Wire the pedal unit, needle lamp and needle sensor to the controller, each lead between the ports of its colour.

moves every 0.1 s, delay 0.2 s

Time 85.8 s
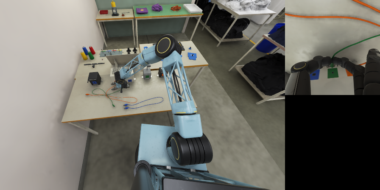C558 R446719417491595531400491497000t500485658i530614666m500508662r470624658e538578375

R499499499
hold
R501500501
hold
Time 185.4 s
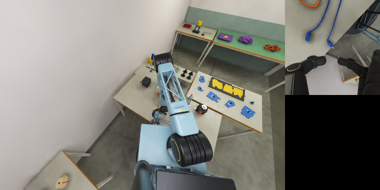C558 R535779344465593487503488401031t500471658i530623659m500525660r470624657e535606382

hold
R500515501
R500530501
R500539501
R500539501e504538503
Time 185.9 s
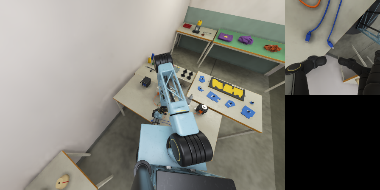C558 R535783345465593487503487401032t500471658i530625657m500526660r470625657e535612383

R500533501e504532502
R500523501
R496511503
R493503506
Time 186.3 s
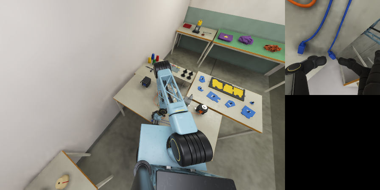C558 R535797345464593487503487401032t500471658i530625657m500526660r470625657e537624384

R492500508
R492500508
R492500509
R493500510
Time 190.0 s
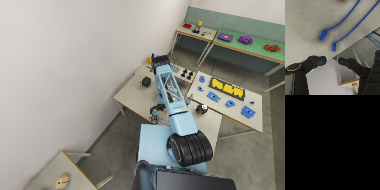C558 R530787356466593488516493402032t500471658i530625657m500526660r470625657e532611382

Ri500478515m500490504
Rt500499504i500475514m500489503r500475514
Ri500474512m500489503r500474512
Rt500499502i500473510m500489502r500474511
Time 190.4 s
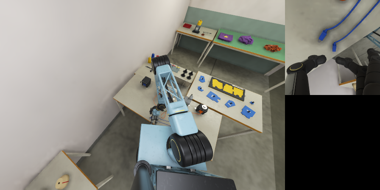C558 R530787356466593488516493402025t500469665i530606671m500518664r470607670e532611382

Ri500473508m500489501r500473508
Rt500500502i500472506m500487499r500472506
Rt500499502i500472504m500489498r500472504
Rt500497503i500472502r500472502
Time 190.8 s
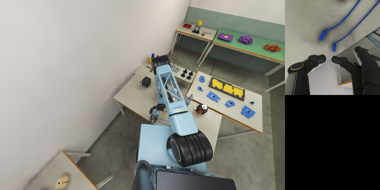C558 R530787356466593488516493402014t500468668i530576683m500506668r470577683e532611382

Rt500490505i500472500r500472500
Ri500472498r500472498
R500498499501500500500i500473496r500473496
R502492496505502501500i500473494r500473494
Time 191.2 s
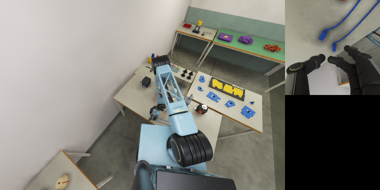C558 R530787356466593488516493402008t500464672i530542687m500495666r470543687e532611382

R504485492509505502500i500477493r500474492
R505485490512507503500i500483493r500479491
R505488490513507504500i500489494r500485492
R506491490514507504500i500493494r500490493
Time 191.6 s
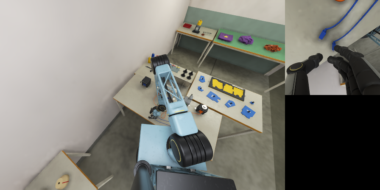C558 R531783354463593498512502401015t500457676i530507681m500495666r470506680e529609381

R507492490515508504500i500494494r500492493
R508493487515508504500i500494494r500494493
R508494487514507503500i500494494r500494493
R506497491509504502500i500495493r500495493
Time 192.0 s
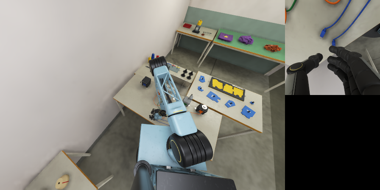C558 R533779351460590517502520402015t500457676i530497674m500495666r470494672e528615382

Ri500495493r500495493
Ri500496493r500495493
Ri500496493r500496493
Ri500497493r500499494
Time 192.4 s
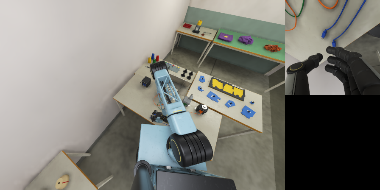C558 R536777348459586531496533406015t500457676i530490665m500495666r470487663e531623383

Ri500496492r500497493
Ri500496492r500497492
Ri500497492r500496492
Ri500498494r500497492
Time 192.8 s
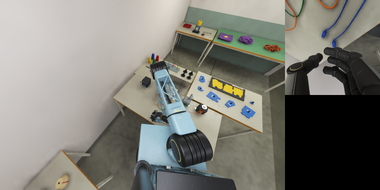C558 R536778348459586531496532406015t500457676i530485655m500495666r470482653e531623383

Rr500498492
Rr500498492
hold
hold
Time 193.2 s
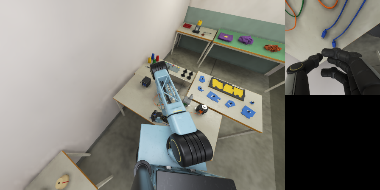C558 R536778348459586531496532406015t500457676i530482648m500495666r470479644e531623383

Rr500500499
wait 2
R501516501500498500500
R502532503500497500500e504531499
R502542503500496500500e506540498
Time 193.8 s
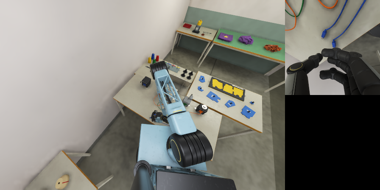C558 R536778348459586531496532406015t500457676i530482648m500495666r470478639e531625383

R502542502
R501534501500499500500
R500523500
R500512500
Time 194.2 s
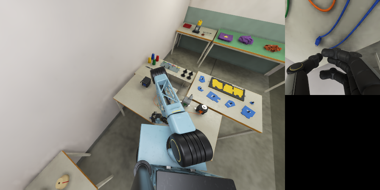C558 R536796349457585529500532405015t500457676i530482648m500495666r470478639e532641382

hold
R501501501
hold
hold
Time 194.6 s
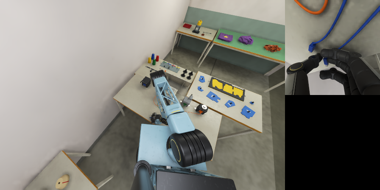C558 R536800349457586529500532405015t500457676i530480646m500495666r470478639e532643382

hold
hold
hold
hold
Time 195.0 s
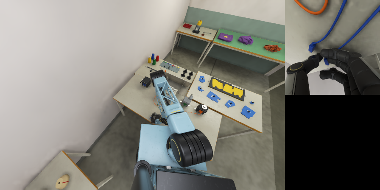C558 R536800349458586529500532405015t500457676i530480646m500495666r470478639e532643381

Ri500497493
hold
Ri500498493
Ri500499496
